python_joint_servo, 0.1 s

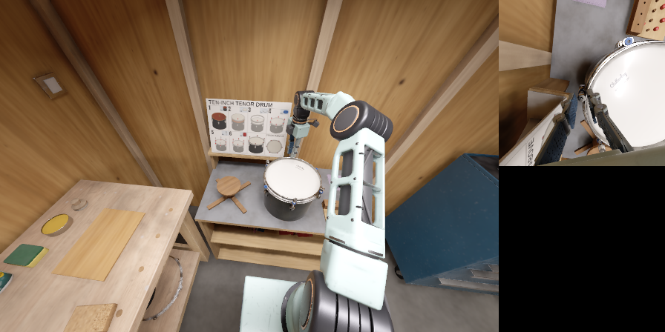R joints 15 59 32 56 -29 71 -102, 684 -7 239, 0 0 -100, -91 -42 0, 23. Torso joints 430. Base. Camera 0 144 808, 70 7 -71, 11 -99 0
arm.servo_j([0.263, 1.036, 0.564, 0.982, -0.508, 1.245, -1.777])
arm.gripper.move(0.023)
torso.move(0.430)
base.move(0.000, 0.000, 0.000)

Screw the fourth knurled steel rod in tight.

arm.servo_j([0.295, 1.055, 0.646, 0.983, -0.583, 1.263, -2.242])
